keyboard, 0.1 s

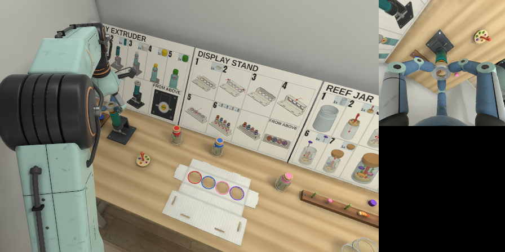R -234 601 537, 0 100 -1, -7 -1 -100, 30, tips 0 -25 132, 19 11 132, -20 11 132. Base. Camera 755, 3 79 61, 100 -4 0

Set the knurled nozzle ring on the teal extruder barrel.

> d1 x15
